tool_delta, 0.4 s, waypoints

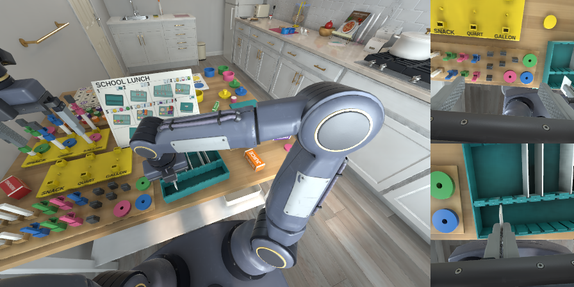R -142 441 232, -4 99 10, 92 0 40, 2. L -395 246 242, 0 100 0, 95 0 32, 110. Base. Head -19 49. Camera 543, 0 75 66, 100 0 0

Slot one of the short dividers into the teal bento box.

R500500506500500499499 L500500500500500500500 B500500500
